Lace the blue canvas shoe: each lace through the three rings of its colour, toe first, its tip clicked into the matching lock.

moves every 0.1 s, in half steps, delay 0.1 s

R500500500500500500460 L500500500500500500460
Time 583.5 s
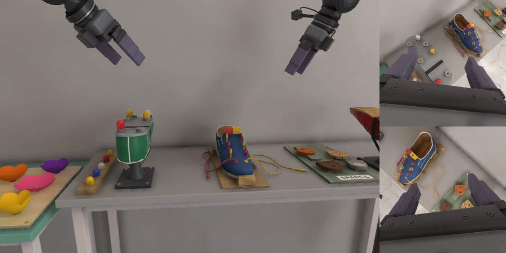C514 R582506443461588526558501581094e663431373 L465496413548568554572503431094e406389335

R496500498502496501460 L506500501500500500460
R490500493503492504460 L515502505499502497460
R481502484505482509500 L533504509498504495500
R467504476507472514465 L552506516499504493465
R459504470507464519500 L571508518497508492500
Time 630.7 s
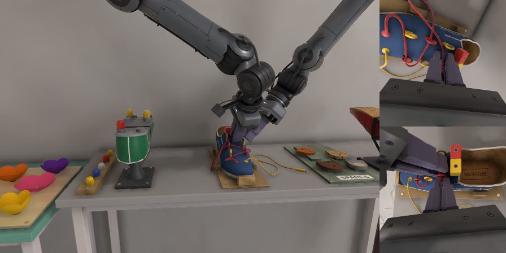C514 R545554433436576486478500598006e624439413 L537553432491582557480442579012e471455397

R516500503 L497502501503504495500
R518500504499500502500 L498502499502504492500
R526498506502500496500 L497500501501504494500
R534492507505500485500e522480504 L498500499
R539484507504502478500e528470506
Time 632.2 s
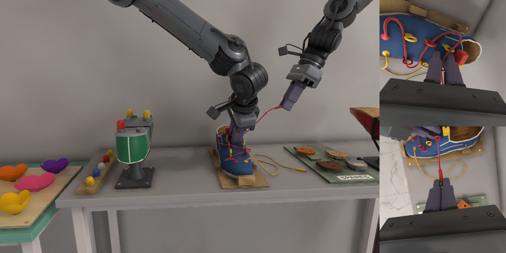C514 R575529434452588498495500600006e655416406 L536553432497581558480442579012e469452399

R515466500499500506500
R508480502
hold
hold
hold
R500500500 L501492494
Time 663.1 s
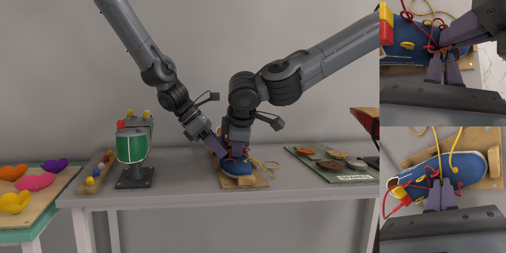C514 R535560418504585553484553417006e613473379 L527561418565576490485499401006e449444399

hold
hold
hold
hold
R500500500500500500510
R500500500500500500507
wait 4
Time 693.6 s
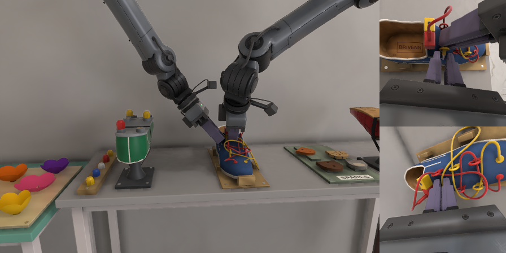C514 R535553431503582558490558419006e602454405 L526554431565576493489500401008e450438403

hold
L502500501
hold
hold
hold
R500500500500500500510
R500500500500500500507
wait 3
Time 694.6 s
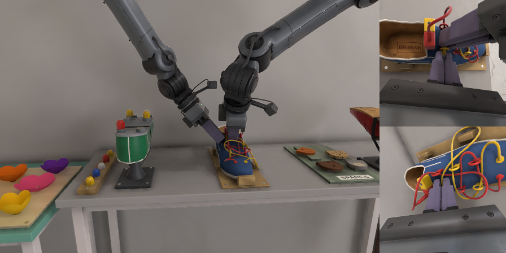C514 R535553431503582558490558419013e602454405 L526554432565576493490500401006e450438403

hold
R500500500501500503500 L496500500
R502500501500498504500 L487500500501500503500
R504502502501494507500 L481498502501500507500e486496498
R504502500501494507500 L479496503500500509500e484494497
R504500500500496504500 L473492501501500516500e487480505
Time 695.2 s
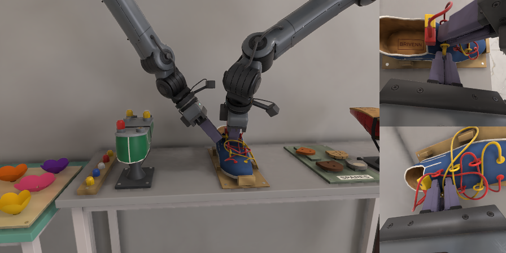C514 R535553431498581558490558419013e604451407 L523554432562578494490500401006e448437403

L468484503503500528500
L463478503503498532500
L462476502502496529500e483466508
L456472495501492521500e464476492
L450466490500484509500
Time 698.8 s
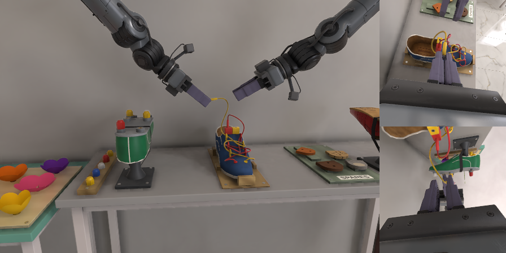C514 R537520437410545502500505400018e644434407 L520528436580560505506500400006e428432393

R487502505491490520500 L549510509501498478500
R479522501496496509500 L530506507502500486500
R481528498 L512502503
R491522500
R497518501
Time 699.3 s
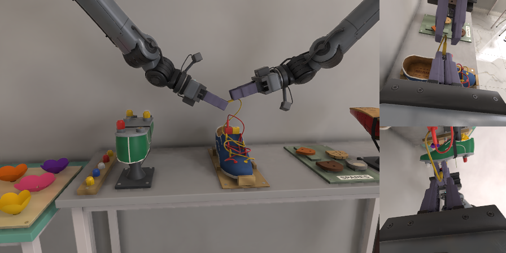C514 R534523438406532494506500400018e638441406 L530530437588548506506500400006e434439393

R501516498500500500482
R501510498
hold
hold
hold
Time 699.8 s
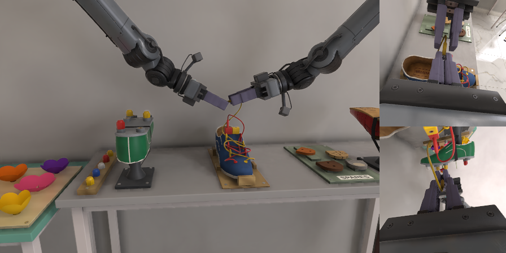C514 R534526438405532494506500400012e637443406 L530530438588548506506500400006e434439393

R500500500
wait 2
L500502500500500500510
hold
L500500500
hold
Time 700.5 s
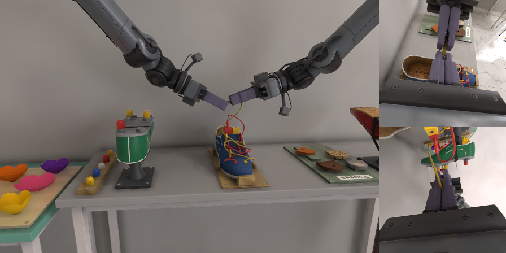C514 R534526438406532494506500400006e637443406 L530530438588548506506500400007e434439393

hold
hold
L496498500
L489494499
L480492500500498500514
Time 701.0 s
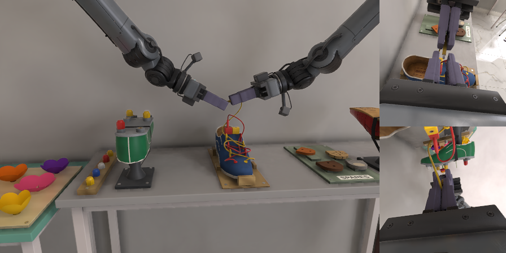C514 R534526438406532494506500400006e637443406 L529529438588548506506500400016e433438393

L469490495499496502500
R500500500499502497500 L464504488498488504500e471488482
R499502502496506494500 L462532482498476508500
R502504501492514489500e510486502 L469550477497470512500
R501504503486524482500 L472550476497470512500
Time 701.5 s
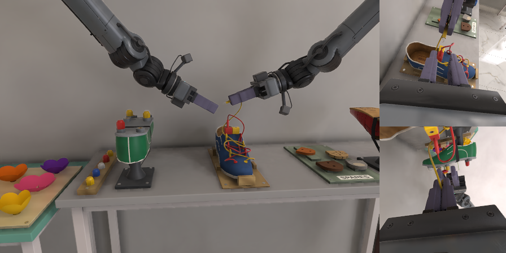C514 R534526438407536498501496400006e638441406 L520534434582554519522500403030e426438386

R502504505480530477500 L477538483498476508500
R500506504477534474500 L483526490499484506500
R502506505478536472500 L492514494
R503506504476534471500 L498504499500498500500
R505506504476534471500
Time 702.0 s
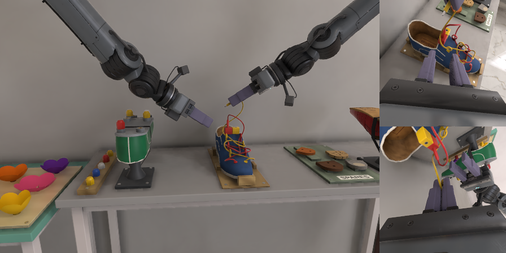C514 R534528439421560516466479408006e642437406 L516541431577557529535500406030e424441382

R505508503478536472500e488484516
R504506500478536472500
R504506500476534471500 L500500500
R504506500476534471500
R505506498476536471500
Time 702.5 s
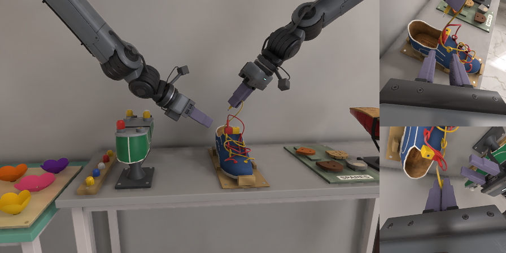C514 R536530439447582522432475431006e636433411 L516541431577557529535500406030e424441381

R505506498476536471500
R505504498476536471500
R505504498476536471500e434496524
R506504496476536471500
R506502496476536471500
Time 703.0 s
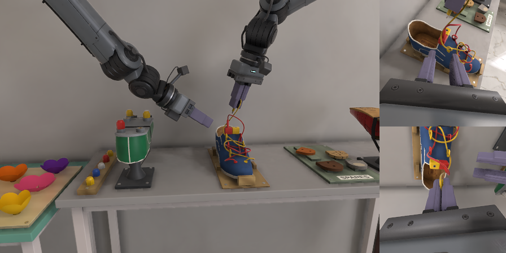C514 R537531439479597515408485464006e620433417 L516541431577557529535500406030e424441381

R506502492475534473500
R506506492478530476500
R504510495484522482500
R501516498490514489500
R499524502
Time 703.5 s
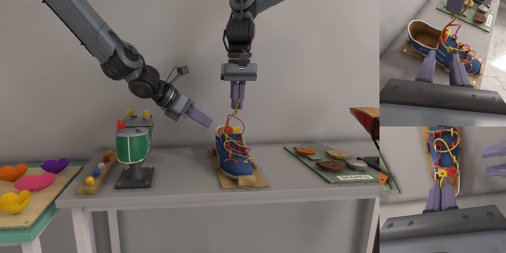C514 R538533438500600500401500490006e603435418 L516541431577557529535500406030e424441382

R500526504
R501524503
R499516502
R499508502
hold
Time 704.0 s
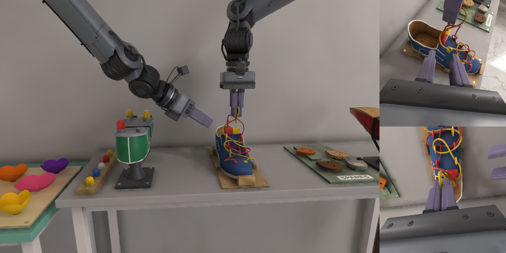C514 R538538438500600500400500490006e601437417 L516541431577557529535500406030e424441382

hold
R501506498
R501512498
R500512500
R499510502e493498501
R500508500
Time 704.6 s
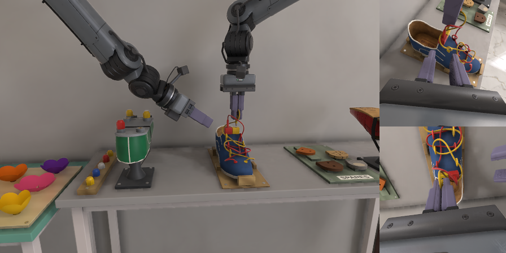C514 R539540438500600500401500490006e600438417 L516541431577557529535500406030e424441382

R500506500
R503508499
R503508499
R502512496
R503514495
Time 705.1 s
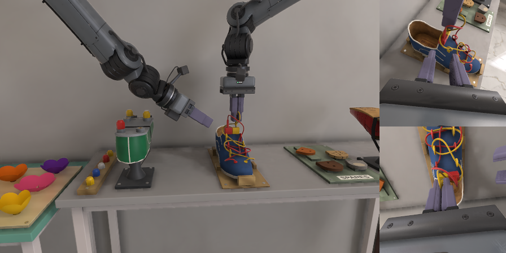C514 R539542438500600500401500490006e600438416 L516541431577557529535500406030e424441381

R503516493
R503518493
R504518491
hold
hold
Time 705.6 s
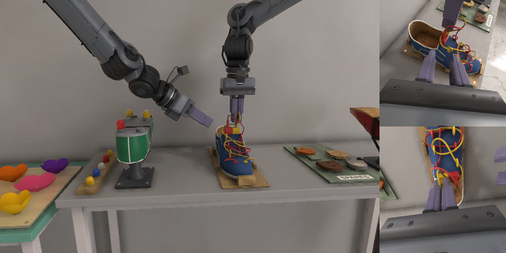C514 R539542438499600500400499490006e600439416 L516541431577557529535500406030e424441382

hold
R504516491
R504518491
R504520491
R504520491
hold
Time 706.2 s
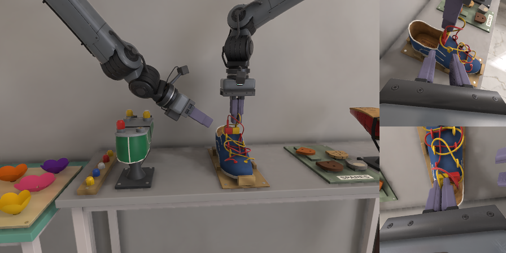C514 R539543438499600500401499490006e600439416 L516540431577557529535500406030e424441382

hold
R504520491
hold
hold
R505522489
R505524489
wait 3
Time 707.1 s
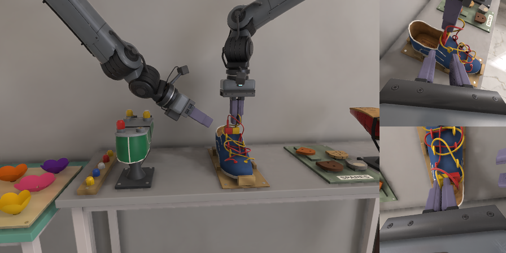C514 R538544438499600501401499490006e600439416 L516540432577557529535500406030e424441382

R504516491
R503510493
R502506496
R501500498498500499510
R501500498498500499507
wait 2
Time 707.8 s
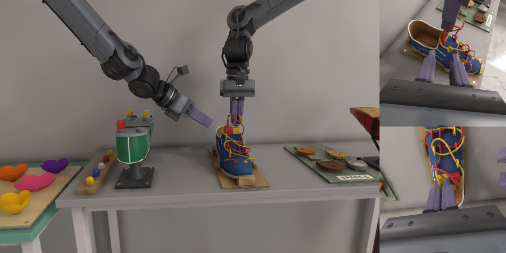C514 R539544438500600500400500490011e599439416 L516540431577557529535500406030e424441382

R500498500
R499488502
R499476502
R502462501
R502452501
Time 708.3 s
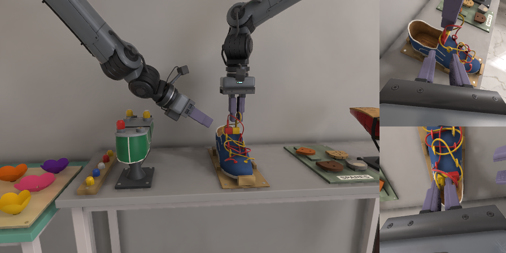C514 R539540438500600500401500490013e601437417 L516540431577557529535500406030e424441382

R500458500
R498472499
R500486500
hold
hold
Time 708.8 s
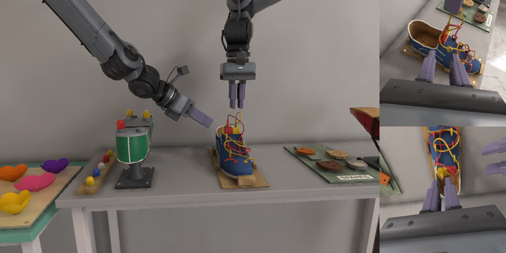C514 R539531438500600500401500490013e603434418 L516541431577557529535500406030e424441382

hold
R504496495501496503527e514492504 L498492495500500500510
R511490490503488508500 L497480488
R524480482502478514500 L492462474
R533472476504470520500 L491444463
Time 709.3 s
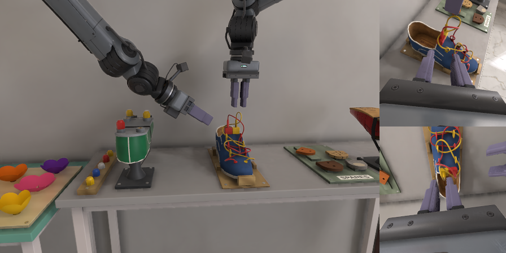C514 R541529436494600501402494481032e612433419 L515536428577557529535500406040e420438380

R539466469506464525500 L488432455
R541464464505460527500 L486426449500500500500
R540464466503462526500 L486428454
R536466470504466524500 L488438459
R525476479503476517500 L493456472
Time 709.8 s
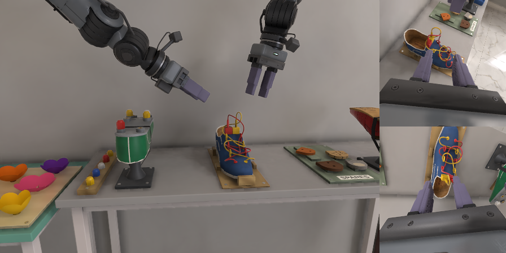C514 R552519427470595500419475448040e641428412 L511516416576558529535500406040e408426369

R515488487502486510500 L497476483
R504494495500492504500 L496488494
Re501492503
hold
hold
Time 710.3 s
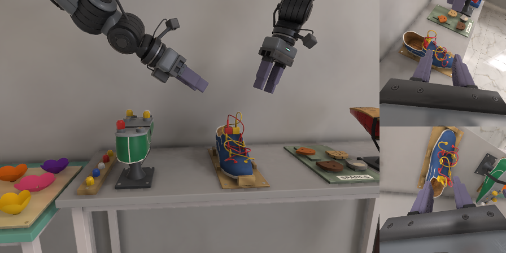C514 R554517426466594498424471442040e645426410 L511513413577557529535500406040e406424367

hold
hold
hold
hold
hold
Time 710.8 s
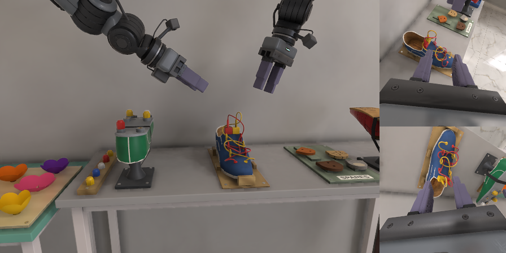C514 R554517425466594498424471442040e645426410 L511513413577557529535500406040e406424367

hold
hold
hold
hold
hold
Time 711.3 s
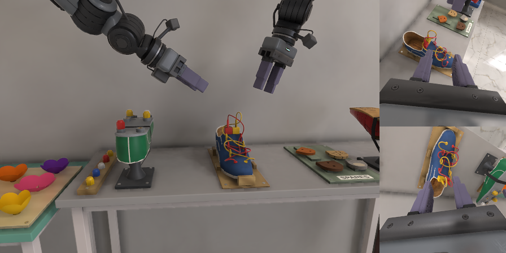C514 R554517425466594498424471442040e645426410 L511513413577557529535500406040e406424367

done
